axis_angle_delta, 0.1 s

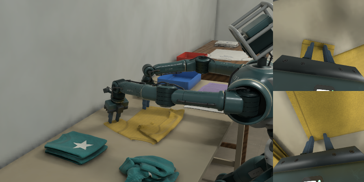R 627 -132 15, 6 0 -100, 0 100 0, 32. L 690 128 17, 28 -19 -94, -53 -85 1, 31. Base. Camera -97 1527 676, 41 -86 -30, -90 -43 0

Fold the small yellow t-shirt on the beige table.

right position: 0.0 0.0 -0.4; rotation: 0.41 0.91 -0.08 0.1
left position: 0.0 0.0 -0.4; rotation: -0.14 0.99 0.00 0.1
